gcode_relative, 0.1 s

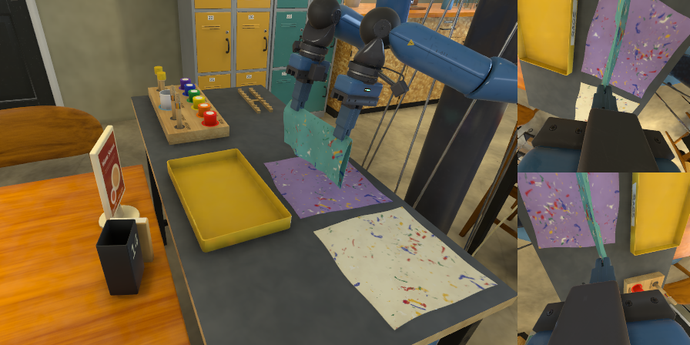R 369 -136 174, 20 2 -98, 98 8 20, 2. L 354 39 174, 20 2 -98, -98 -8 -20, 2. Base. Camera 821 587 509, -37 -75 -54, -91 41 5

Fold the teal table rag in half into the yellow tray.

T1 G91 G1 X1.6 Y0.3 Z-0.2 A0.0 B0.0 C0.0 S0.0
T2 G91 G1 X1.6 Y-0.3 Z-0.1 A0.0 B0.0 C0.0 S0.5
